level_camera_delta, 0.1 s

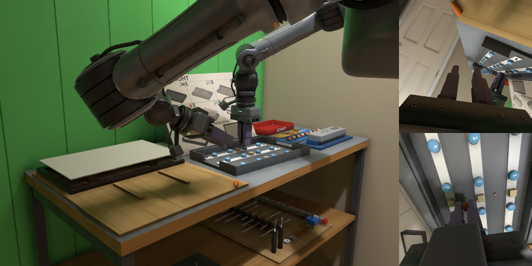R 156 294 1157, 0 100 0, 62 0 -78, 12. L 67 226 898, 80 48 35, -52 27 81, 27. Base. Camera 342, 0 22 97, 100 0 0

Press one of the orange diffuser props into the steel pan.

R500503500500500500488 L504507495487495510500 B500500500
